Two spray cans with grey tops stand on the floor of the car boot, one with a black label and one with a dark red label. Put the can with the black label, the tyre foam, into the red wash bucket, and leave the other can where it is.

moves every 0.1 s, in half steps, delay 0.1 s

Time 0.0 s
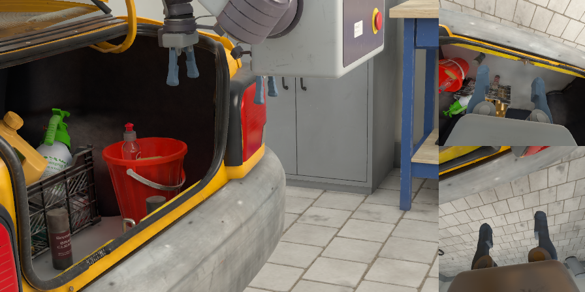C516 R524596672500600500544500590072e531480670 L479573623500600500456500410072e472490571

hold
R503500503 L492502486499492498500
R505502507 L481508462498482494500
R508502510 L469514437496470491500
R511504513 L460516419495462487500
R515504516 L457518409494456485500
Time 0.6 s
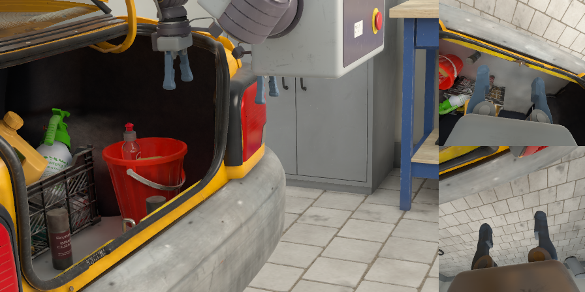C516 R525596673500600500544500590072e532480671 L476574616503600499466501406072e468490567

R515504518 L455520406494454485500
R516504520 L455520404496452484500
R515504518 L455520404496452484500
R515504518 L453520406499454485500
R515502518 L453520406499454485500
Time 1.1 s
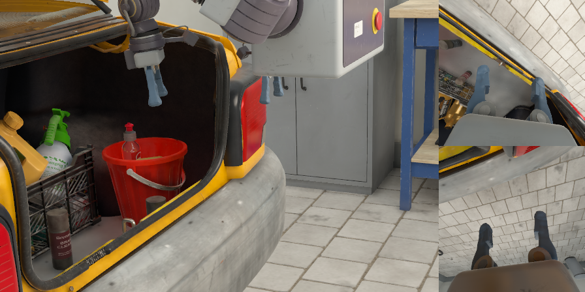C516 R528597677500600500543500590072e534481674 L467578597514599500498500400072e458493549

R515502518 L455520410501456485500
R514502514 L459518415501458487500e487532398
R511502511 L469514437502468489500
L483508461
L494504483499492498500
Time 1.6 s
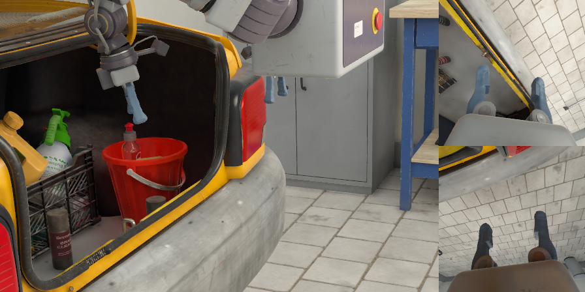C516 R530597680500600500543500590072e536481676 L459581581523597507526500403072e454499528

L499500496
hold
hold
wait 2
R500504500 L500504500
R500512500e500512500 L500512500e500512500
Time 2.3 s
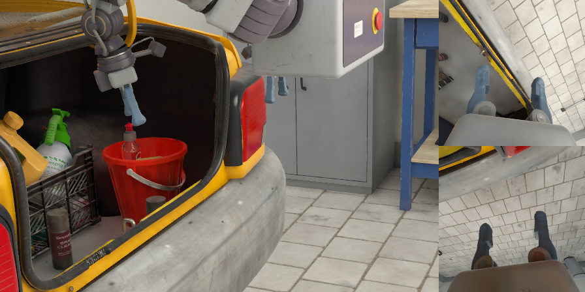C516 R531597680500600500543500590072e536481676 L458581580523597507528500404072e454500526

R500524500e500524500 L500524500e500524500
R500536500e502538499 L500536500e500540500
R500550500e498548501 L500548500e500550500
R500562500e496562506 L500562500e498558501
R500568500e494566507 L500566500e497562503
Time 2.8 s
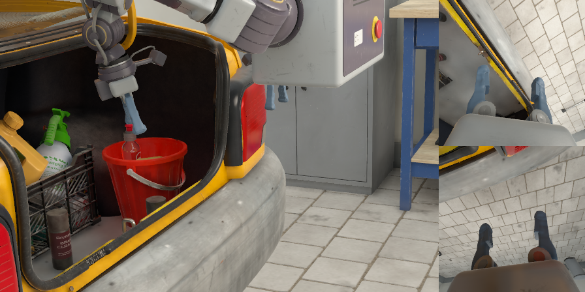C516 R531602680500600500543500590072e536487676 L458587580523597507528500404072e454505526

R500566500e496566506 L500566500e497562503
R500560500e499560503 L500562500e498560501
R500558500e499558503 L500560500e500558500
R500554500e502554499 L500554500e500554500
R500554500e500556500 L500554500e500554500
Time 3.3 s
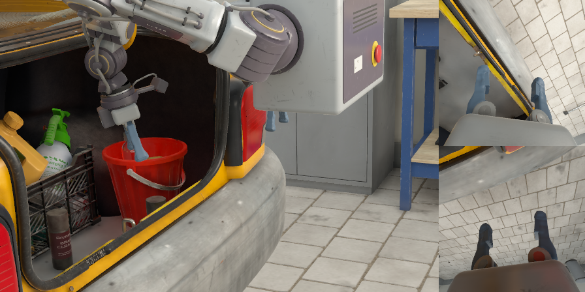C516 R530615680500600500543500590072e535500677 L458600580523597507528500404072e454517526

R500552500e501552497 L500552500e502552499
R500554500e500554500 L500554500e500556500
R500552500e501554497 L500552500e500554500
R500554500e500554500 L500554500e500554500
R500554500e500554500 L500554500e500554500
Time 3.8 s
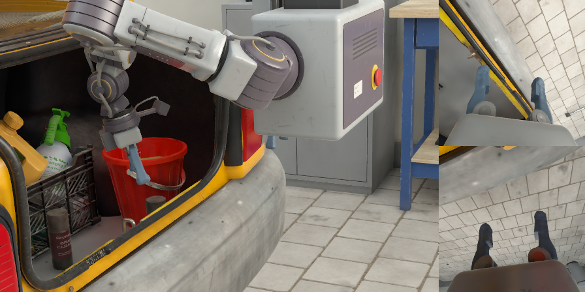C516 R530626680500600500543500590072e535511677 L458610580523597507528500404072e454528526

R500554500e500554500 L500554500e500554500
R500552500e502552499 L500552500e500554500
R500552500e502552499 L500552500e500554500
R500554500e500554500 L500554500e500554500
R500554500e500554500 L500554500e500554500
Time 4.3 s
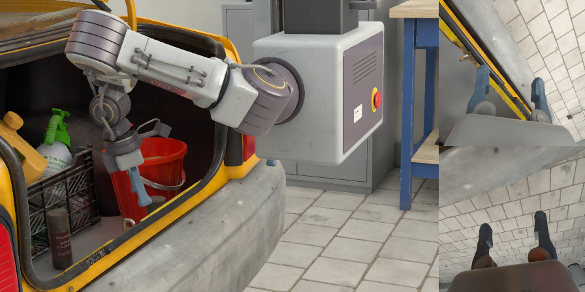C516 R530637680500600500543500590072e535521677 L458621580523597507528500404072e454539526

R500552500e501552497 L500552500e502552499
R500546500e505546492 L500544500e503550497
R500534500e507536491 L500534500e503540497
R500520500e506522493 L500520500
hold
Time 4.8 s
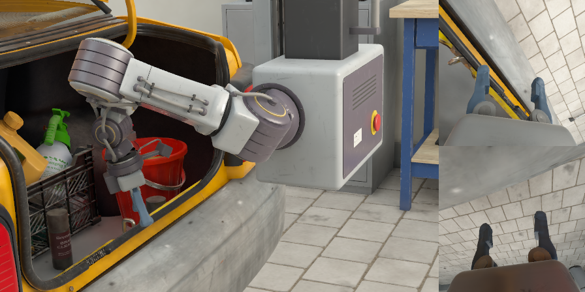C516 R530647680500600500544500590072e536531676 L458631580523597507528500404072e454549526

hold
hold
L500502500
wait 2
B501499498
B506494492
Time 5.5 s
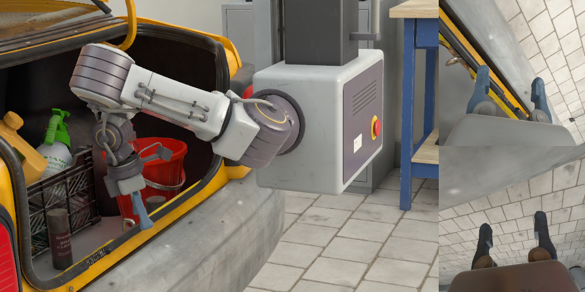C516 R530648680500600500543500590072e536532676 L458632580523597507528500404072e454551526

B514486482
B523477471
B531469461
B538462452
B542457445
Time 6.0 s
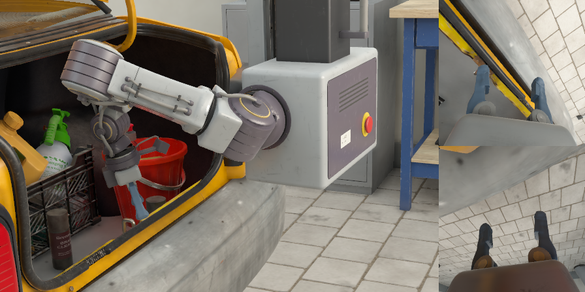C516 R534648692500600500550500586072e540532688 L455632597523597505520500402072e446551544

B545453441
B547451439
B548450438
B546452439
B543455443
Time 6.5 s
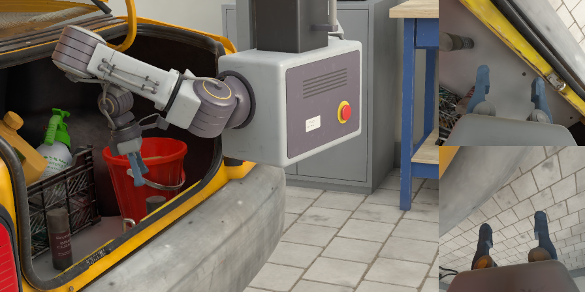C516 R548648725500600500567500574072e553532719 L451632649524597500499500400072e432551599

B539460449
B534466456
B527473465
B519481476
B510490487
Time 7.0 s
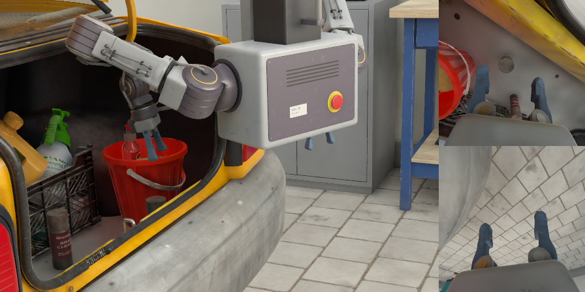C516 R566648750500600500579500561072e569532742 L456632692523597496482500402072e429551645

hold
hold
R498502494
hold
hold
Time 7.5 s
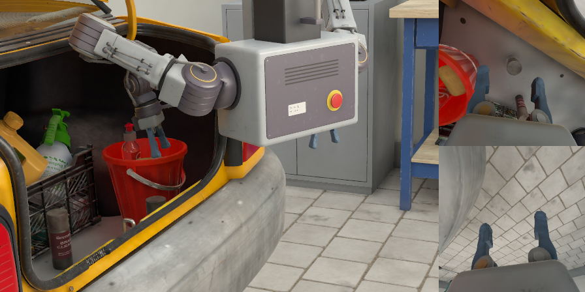C516 R568648751500600500581500559072e572532745 L457632696523597495480500402072e429551651

hold
hold
L492524490500486500500
L484550485500472500500
L476578477499462498500
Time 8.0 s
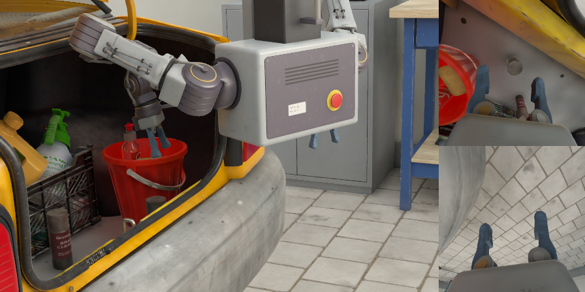C516 R568648751500600500581500559072e572532745 L457633696523597495481500402072e429551650

L474592471499460498500
L481588477499466498500
L488576485500474500500
L493550494
hold
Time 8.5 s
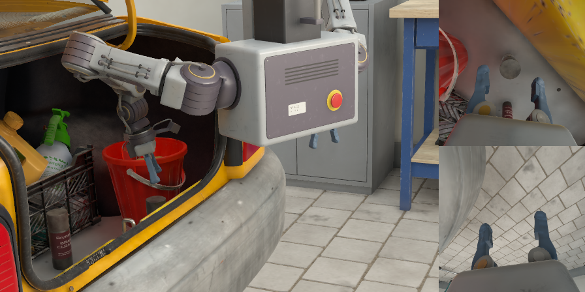C516 R568648751500600500581500559072e572532745 L453649692525597501505499400072e424561648

hold
hold
hold
L502520499502498499500
L503540501
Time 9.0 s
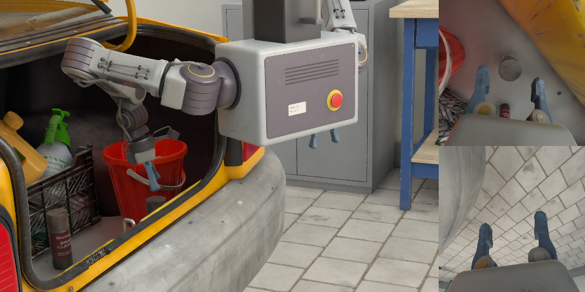C516 R568648751500600500581500559072e572532745 L453652692525597502508500400072e423563648

L502556499
L501558502
L500552500
L500546500
L500538500
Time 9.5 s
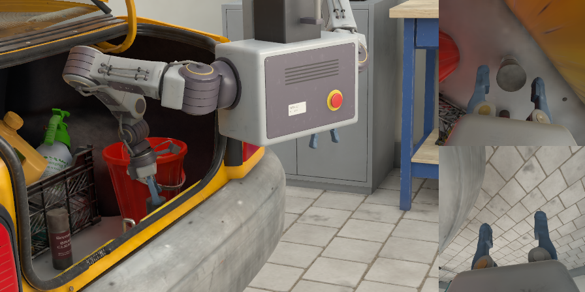C516 R568648751500600500581500559072e572532745 L453663692525597502509500400072e423568651

L500532500
hold
L500510500
hold
L500502500500500500470
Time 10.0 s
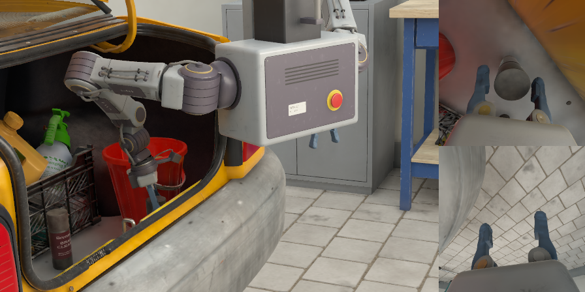C516 R568648751500600500581500559072e572532745 L453668692525597502509500400072e423572653

L500500500
hold
hold
hold
hold
